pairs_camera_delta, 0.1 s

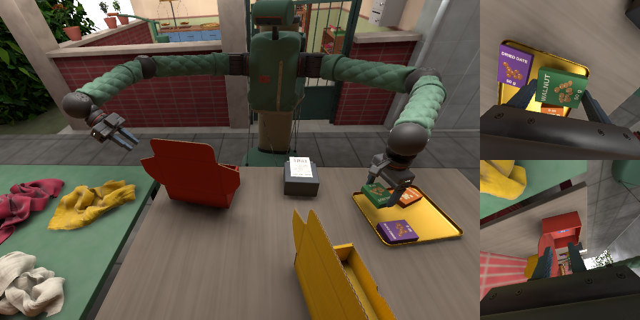R -397 -57 803, 73 61 29, 23 -63 74, 30. L 454 105 707, 6 77 63, -22 -61 76, 84. Base. Camera 635, -6 -77 -63

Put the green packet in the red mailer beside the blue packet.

R: position x=+0 y=+0 z=+0 | L: position x=-37 y=-30 z=-16 rotation rx=+0.2 ry=+1.5 rz=+1.2 grip=-5 | base forward=+0 left=+0 turn_left=+0.0
